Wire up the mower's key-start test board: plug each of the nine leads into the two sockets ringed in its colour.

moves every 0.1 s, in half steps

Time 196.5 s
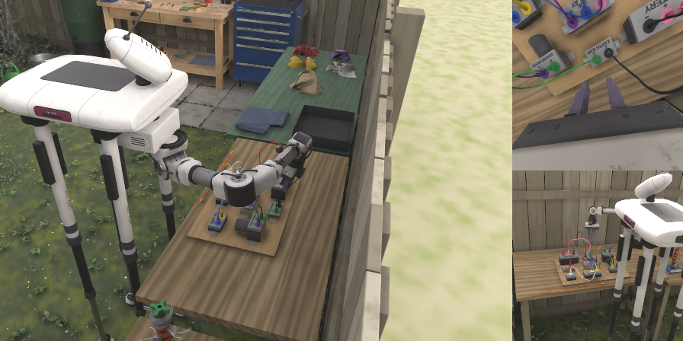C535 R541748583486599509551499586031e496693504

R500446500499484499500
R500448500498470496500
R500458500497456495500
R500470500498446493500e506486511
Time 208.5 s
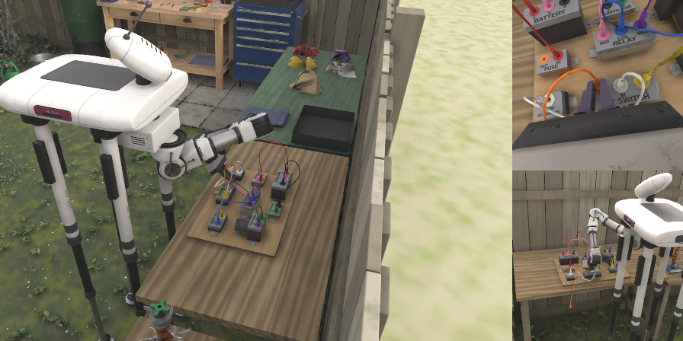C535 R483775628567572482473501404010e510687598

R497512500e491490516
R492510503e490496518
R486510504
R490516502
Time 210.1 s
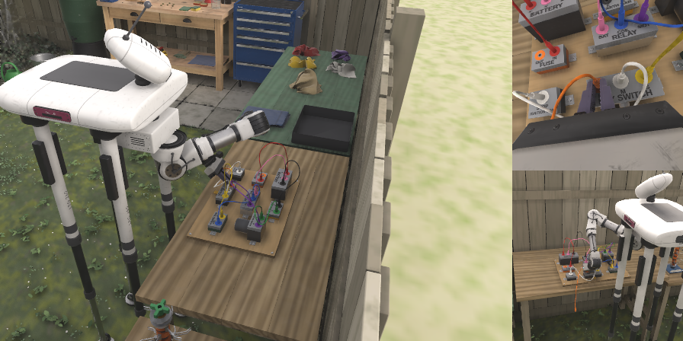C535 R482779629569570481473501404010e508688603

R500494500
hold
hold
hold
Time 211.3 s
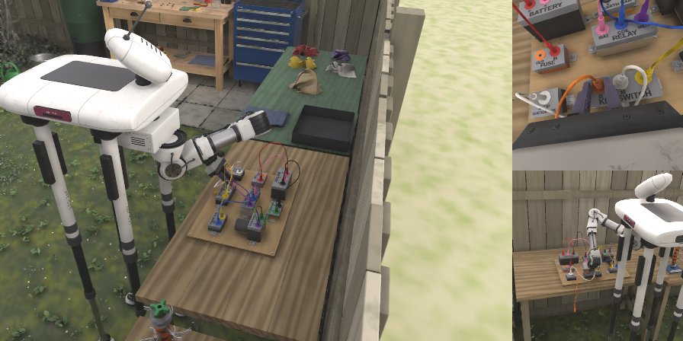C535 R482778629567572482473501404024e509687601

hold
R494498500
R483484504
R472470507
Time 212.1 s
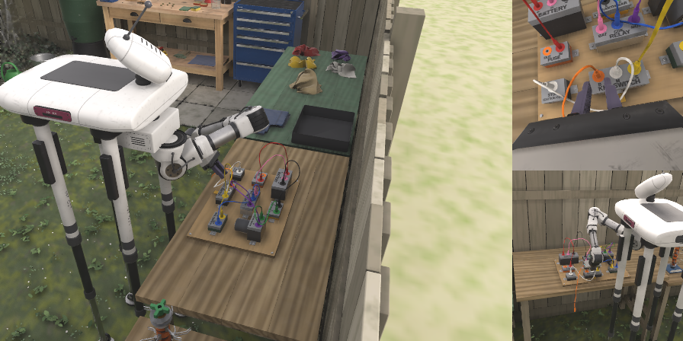C535 R475770631563575482473500404024e507683601

R500472500514500539500
R500476500512500540500
R500478500512500540500
R499480501512500540500
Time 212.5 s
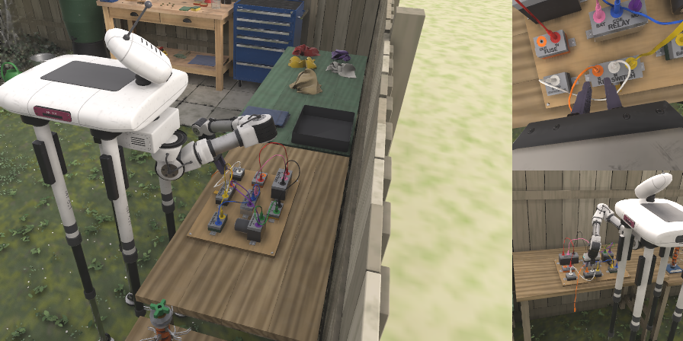C535 R475764631540591489473500404024e514682578

R499482501512500540500e518522393
R496482504511500536510
R488484516505500521500
R475486534502500504500
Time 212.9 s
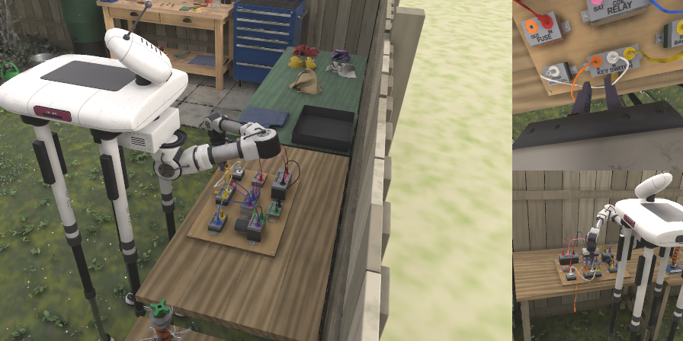C535 R474760632517598496473501404024e517686563

R462492555497500492500
R450494571495500485500
R441498584495500482500e463478655
R436500593495500482500e447482659
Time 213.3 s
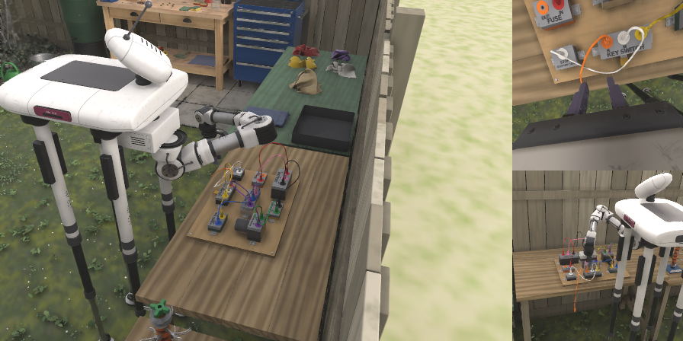C535 R464759645525597493473500404034e513683587

R433504596495500482500e435492654
R435514594496500483500e427506642
R439532590498500482500
R444554581496500483500
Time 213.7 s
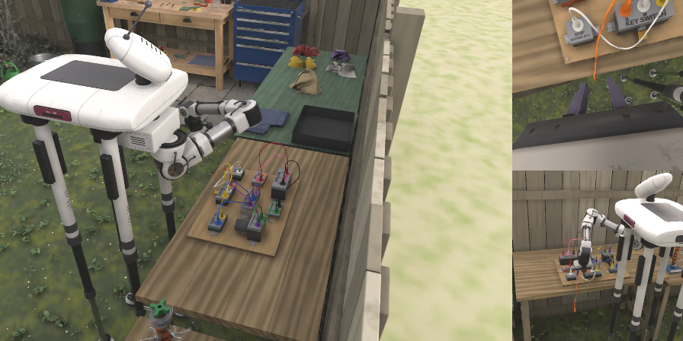C535 R450762664537592490473500404034e498684617

R456578565495500482500
R467596549495500482500e430558585
R482608529495500482500e441562566
R491612516496498483500e448566553
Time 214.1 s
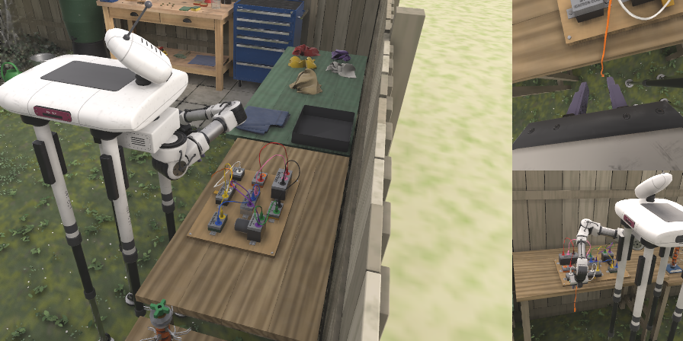C535 R442780675548586486472500404034e483695635

R499616504496498483500e454572542
R500618500496500483500e454578537
R501618499496500483500
R500612500496500483500e444578530
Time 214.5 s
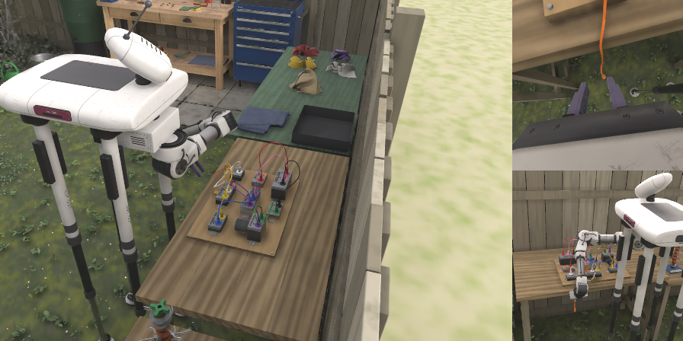C535 R442804675559579483472500404034e473711642

R500596500495498482500e443568524
R500574500495498482500e444558520
R500552500496500483500e453546514
R501536499498500485500
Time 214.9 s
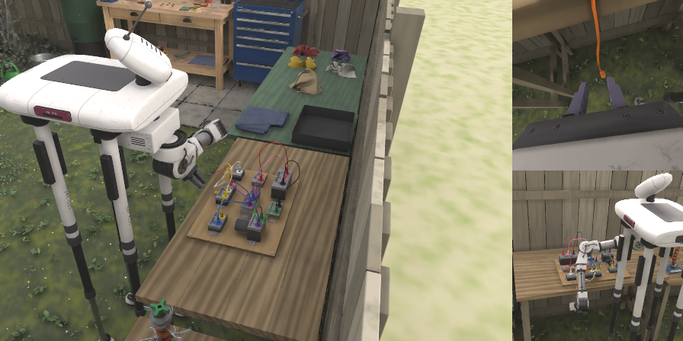C535 R442820675568570480472500404034e462724647

R500518500498500490500
R500506500
hold
hold
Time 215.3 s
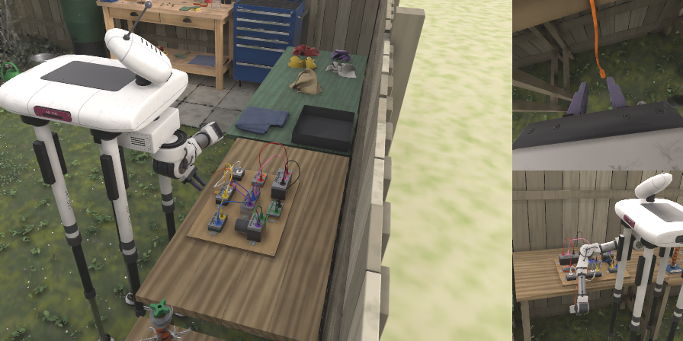C535 R442823675572567480472501404034e459726647

R507510495
R513522488500500497500
R523538480498500496500
R528544477498500496500
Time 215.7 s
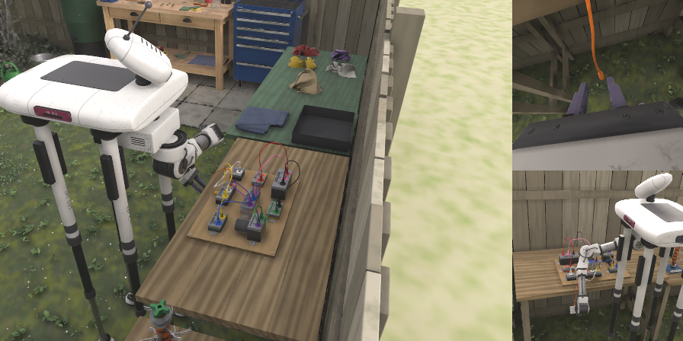C535 R445827673572566479472501404034e459729646

R530538481498500496500
R528528487e505510494
R522518493
R515514495501500501466
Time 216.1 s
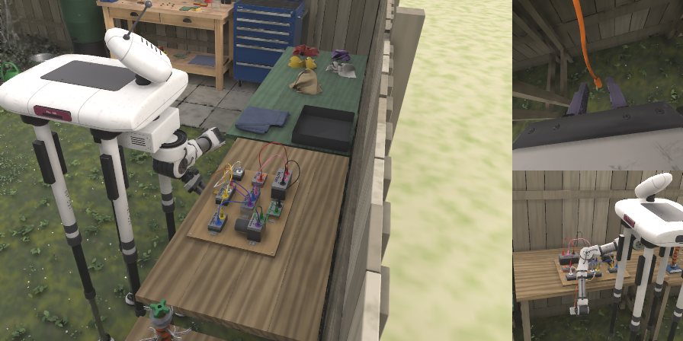C535 R451833671574564479472501404034e461732645

hold
hold
hold
hold
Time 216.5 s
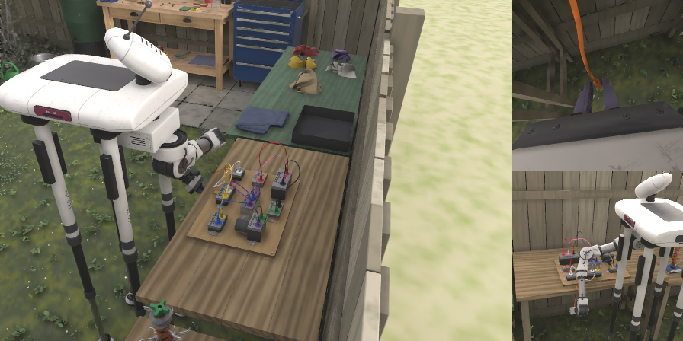C535 R452834670573565479472501404012e462733645

hold
R499498501
R492484503
R483464507
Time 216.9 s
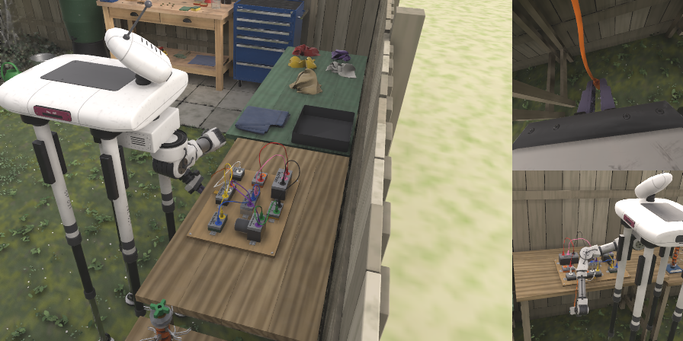C535 R451833670573565479472501404011e461732645

R478438507
R478418507500502500500e503448511
R480398504499512501500e512434508
R483382504499522501500e520430502
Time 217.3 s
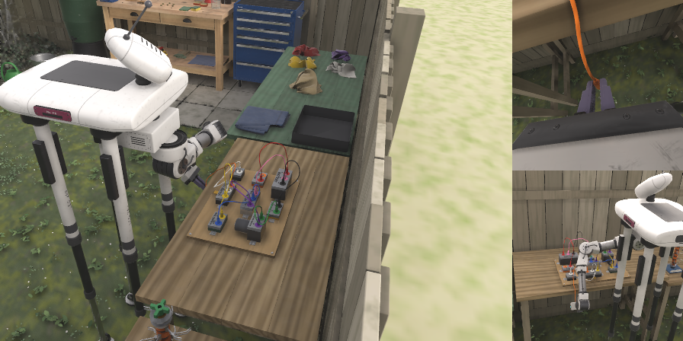C535 R447820671573565479472501404011e463722646

R490374502500528503500e529434494
R499374501500528503500
R510374498501528501500e521404489
R520376496500528500500e509382487
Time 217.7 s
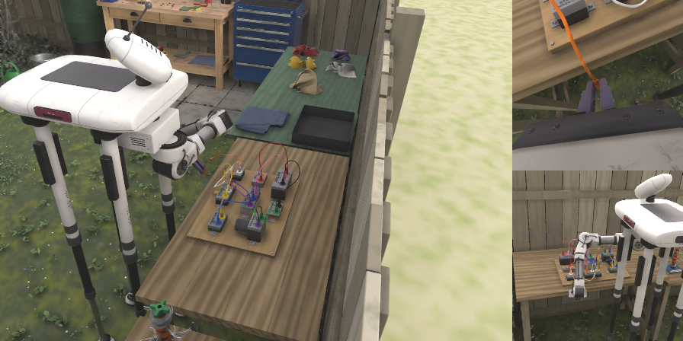C535 R446792671566567465453500412011e469707644

R541384496501528501500e520386475
R566400492500530503500e543414458
R594422490500530503500e559440448
R608444490500528503500e562460445
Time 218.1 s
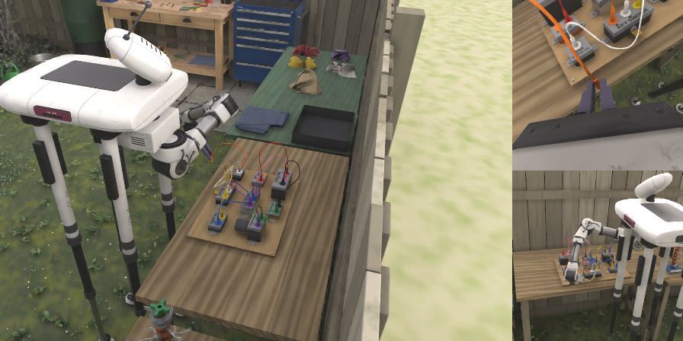C535 R458771670556569454436500423011e477688637

R618460490501528501500e561476447
R621472490501528501500e554482449
R623476489501528501500e548488452
R623478489503526500500e544492454
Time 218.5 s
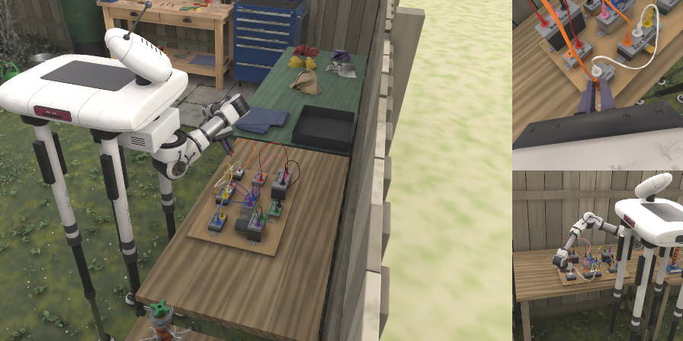C535 R479765669546570445424500435011e488683627

R624484484503526500500e544502454
R622492478504524501500e547514453
R614514462501516501500e545518452
R602532452e540516455
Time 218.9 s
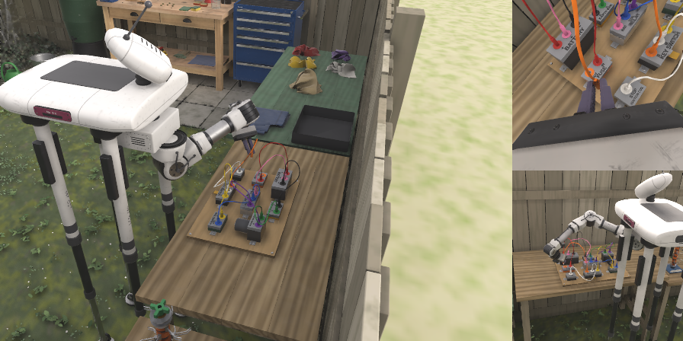C535 R504762666535572440413500450011e498685617

R574544451e532514461
R546544455e525512469
R523540465e517510478
R516528474
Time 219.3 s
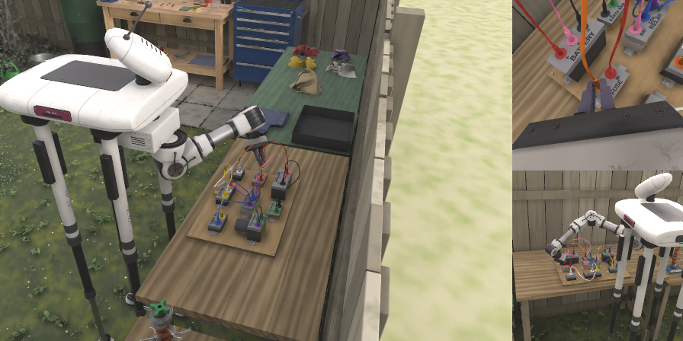C535 R518770656535571439413500451011e503688611

R506516487
hold
R500500500
hold
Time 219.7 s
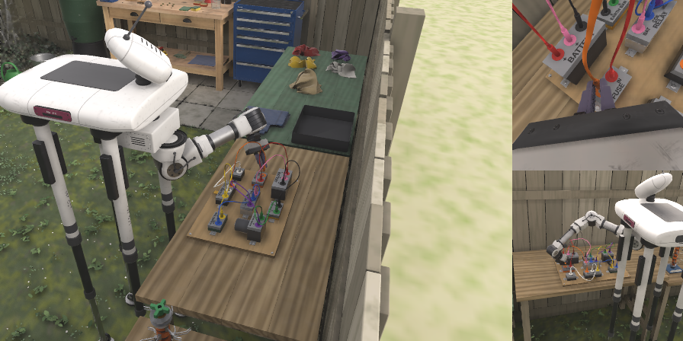C535 R520773654535571439413500451011e504689610

hold
hold
hold
R497512503496500496500
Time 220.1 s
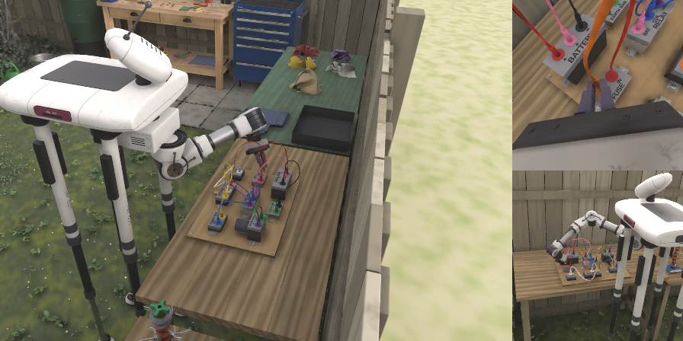C535 R520773654535571439413500451011e504689610

R496524507490500493500
R495526506
R497520503
R500514500
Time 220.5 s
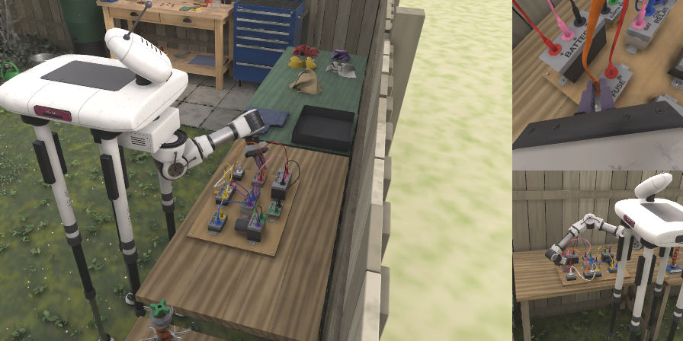C535 R519777655537567436413500451011e503693614

R500514500500500500500
R501520499
R501528499
R503530497
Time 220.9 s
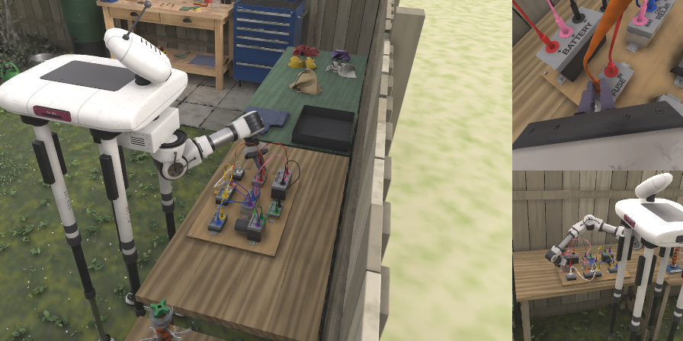C535 R519780655537566435413501451011e503695615

R503530497e500510503
hold
R501524499
hold
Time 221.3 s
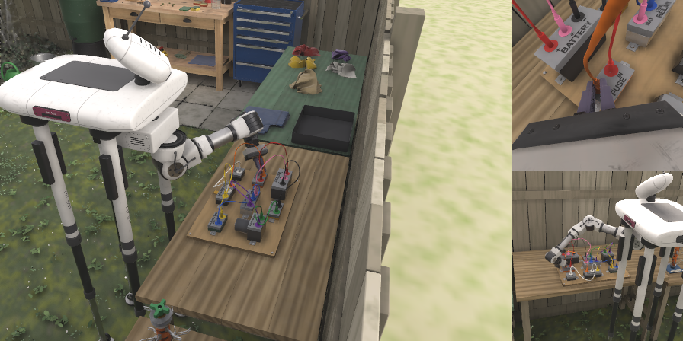C535 R519781655537565434413501451011e502696616

hold
R501510499
R500498500
R500496500
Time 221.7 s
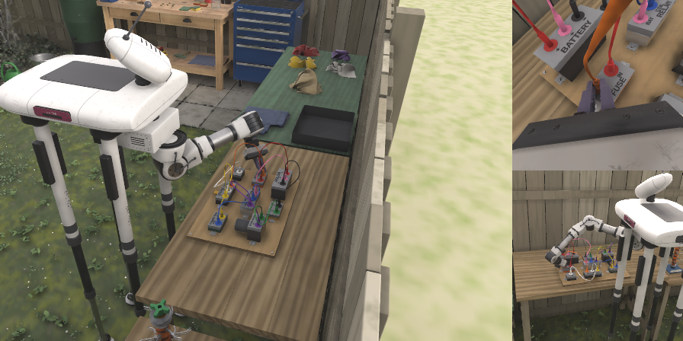C535 R519781655537566435413501451011e502695615

hold
hold
hold
hold
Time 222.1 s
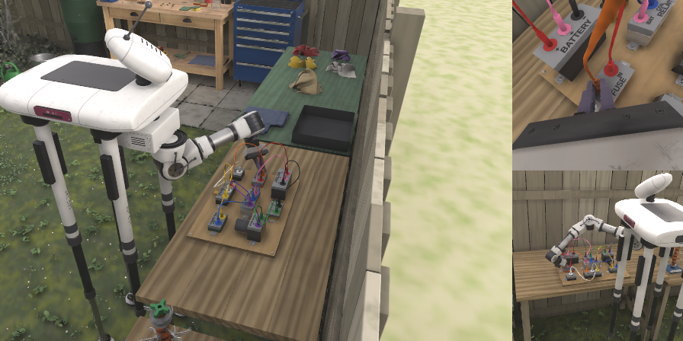C535 R519781655536567436413500451011e503695614

hold
R500496500499500499515
hold
hold
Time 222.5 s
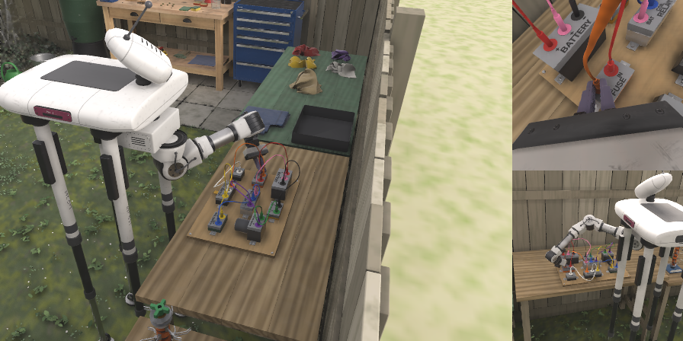C535 R519781655537567436413500451011e503695614

hold
hold
hold
R496496507
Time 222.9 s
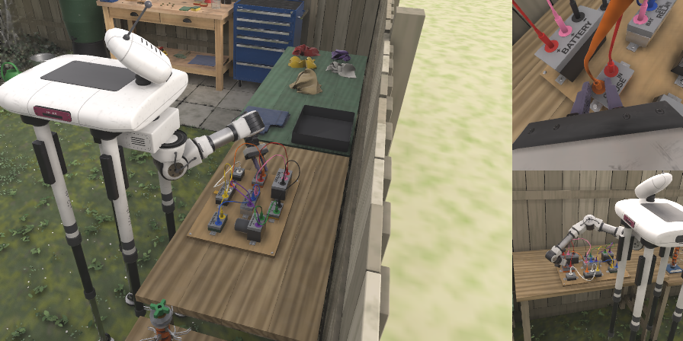C535 R519780655537567435413501451026e503695614

R490482518
R485470529
R482466535
R483466531507500504500e490478505
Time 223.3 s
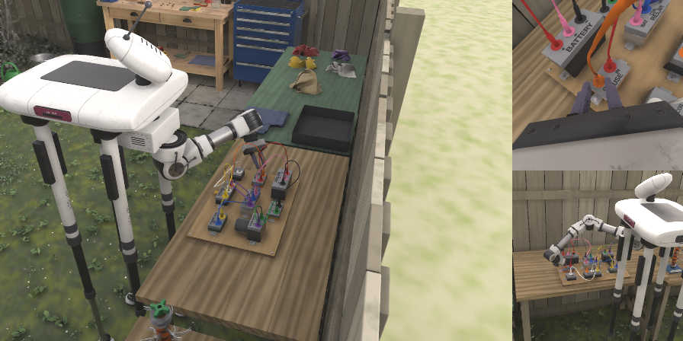C535 R516775660537567435413501451026e500694617

R491468516523500513500e512460468
R497470503536500519500e532448432
R500472500541500523500e538454416
R499476501541500523500
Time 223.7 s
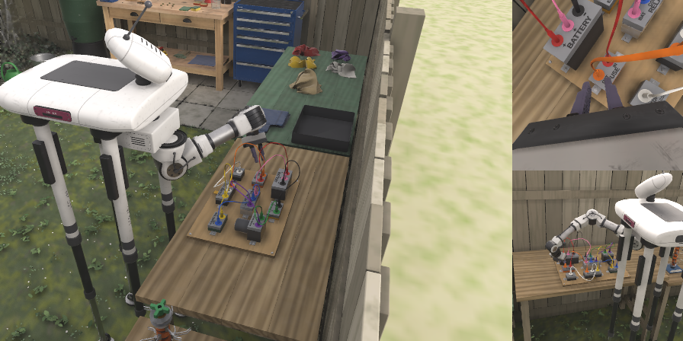C535 R515769662528583451413501451026e505685607

R499480501541500523500e540488407
R499480501541500523500e542508398
R500480503542500525500
R496476504536500519500
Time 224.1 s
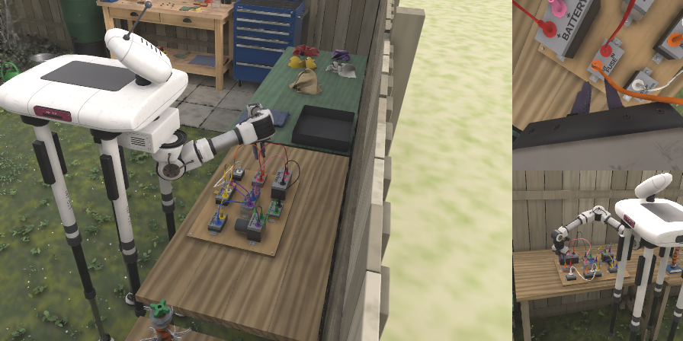C535 R515765662516595474413501451026e513685588

R488470511
R477458520
R469440529e494494519
R466420529e491488522
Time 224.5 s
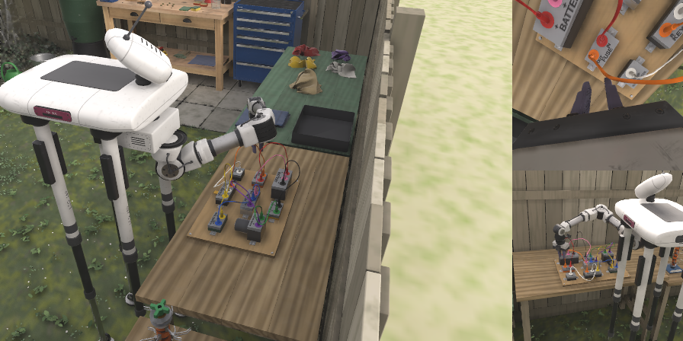C535 R511756665509599486413501451026e513683584

R463402526e486472519
R474390514e481454510
R494388495e482448490
R517394472504500504500e496470462
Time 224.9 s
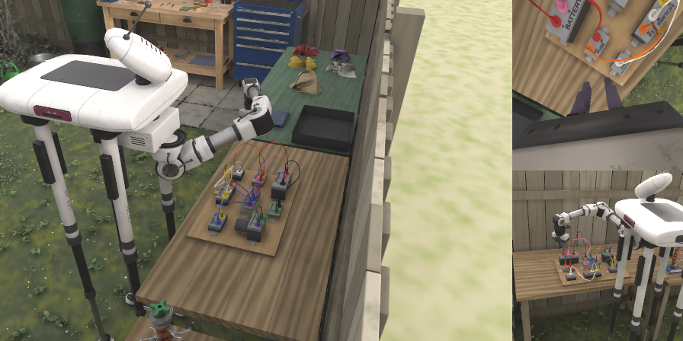C535 R506734668509599486413501450026e510675586

R538406451513500509500e513496426
R541428445519500512500e519510413
R521452462522500512500e514510424
R491464486523500513540e508508446
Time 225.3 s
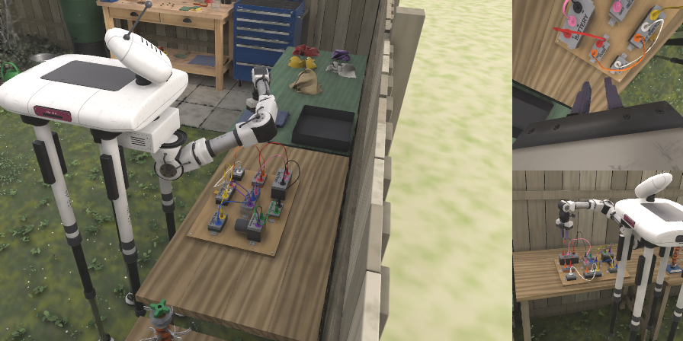C535 R512719659502600498413501451026e513675571

R466462502523500513540
R461458505523500513540
R463464505522500514540
R476476503519500512540
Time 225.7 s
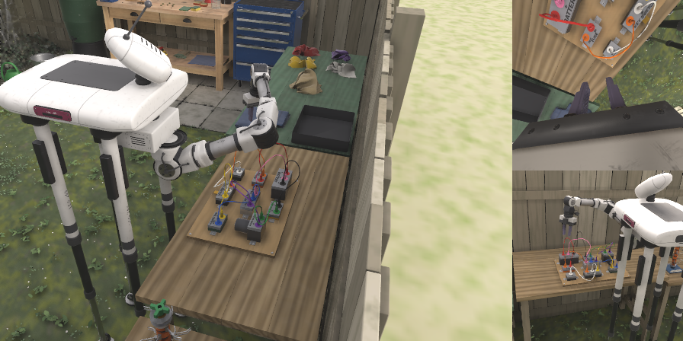C535 R506712659494599512413501450031e514677564

R489490501510500507537
hold
hold
hold
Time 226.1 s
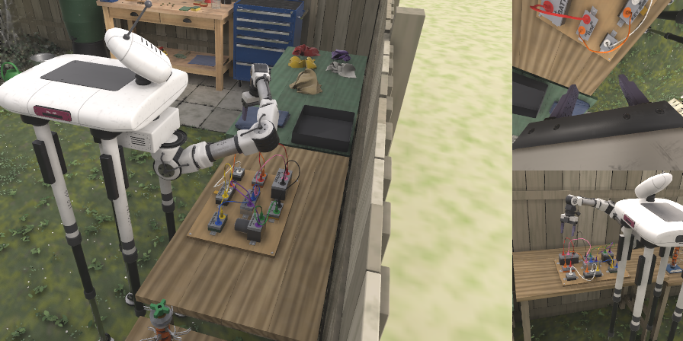C535 R504709659490598518413501450075e514678562

hold
hold
hold
hold
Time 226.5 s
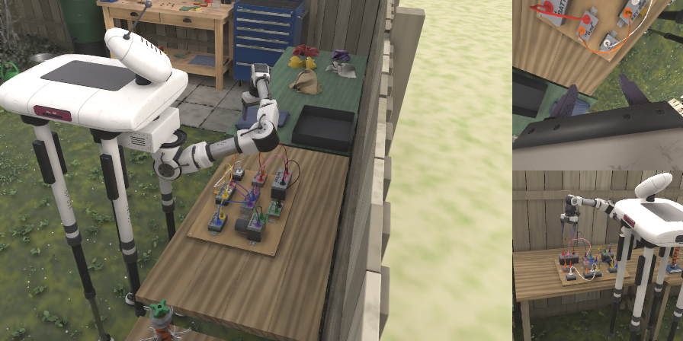C535 R504709659490598518413501450075e514678562

hold
hold
hold
hold
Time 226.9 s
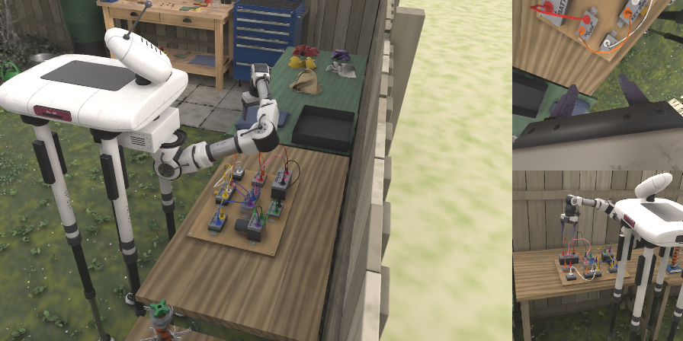C535 R504709659490598518413501450075e514678562

hold
hold
hold
hold
